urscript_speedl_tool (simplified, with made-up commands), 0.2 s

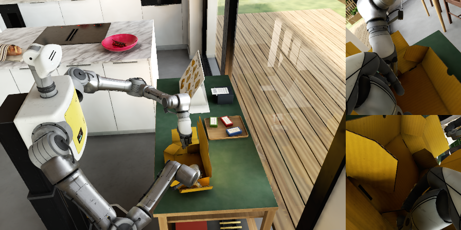R 71 1112 874, 42 91 5, -12 0 99, 0, tips 18 42 121, 20 56 122, 7 48 68, -11 46 60. L -1 1017 1045, -4 100 0, -18 0 98, 18, tips 15 -25 123, 18 -71 122, 7 -47 79, -11 -44 71. Base. Camera 1967, -3 61 79, 100 5 0

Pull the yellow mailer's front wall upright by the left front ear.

right: speedl(in_tool([0.000, 0.000, 0.000, 0.00, 0.00, 0.00]), a=5)
right: rq_move(255)
right: set_thumb([0.000, 0.000, 0.000])
right: set_index([0.000, 0.000, 0.000])
right: set_middle([0.000, 0.000, 0.000])
right: set_ring([0.000, 0.000, 0.000])
left: speedl(in_tool([0.058, 0.093, 0.009, -0.04, 0.13, -0.24]), a=5)
left: rq_move(215)
left: set_thumb([-0.001, 0.037, 0.013])
left: set_index([-0.010, -0.066, 0.024])
left: set_middle([0.000, 0.000, 0.008])
left: set_ring([0.000, 0.005, 0.010])
set_base([0.000, 0.000, 0.00])
